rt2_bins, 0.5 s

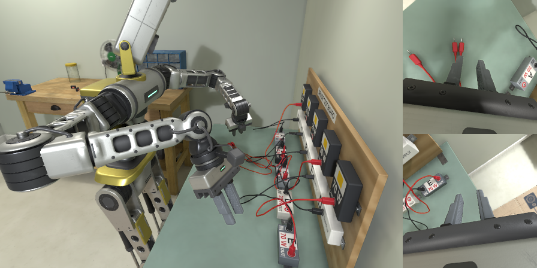R 452 -380 1083, 44 -17 -88, -36 -93 0, 27. L 390 304 945, -10 57 -82, 86 47 22, 27. Base. Camera 491 -785 1474, -22 87 -44, 97 24 -3

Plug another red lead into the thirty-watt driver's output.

0 128 128 128 128 128 128 193 125 135 109 135 179 149 193 128 128 128
